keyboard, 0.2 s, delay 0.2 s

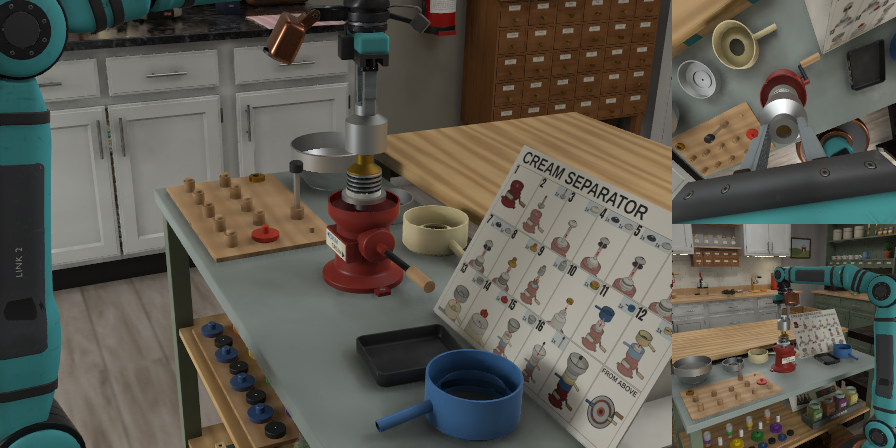R 49 336 1333, 0 100 0, 17 0 -98, 36. Base. Camera 646, 0 38 93, 100 0 0

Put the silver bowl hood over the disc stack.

> f23 x10
